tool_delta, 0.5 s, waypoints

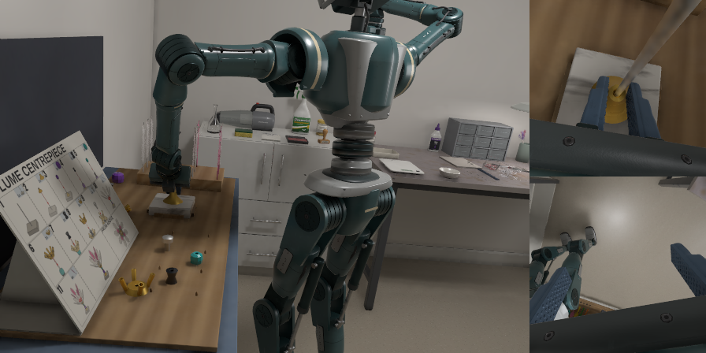R 416 46 1849, 0 100 0, 75 0 67, 110. L -224 472 1285, -2 71 71, 100 0 3, 21. Base. Camera 548, 3 30 95, 99 -11 0

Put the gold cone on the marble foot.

R500500500 L499500501500500500514 B500500500
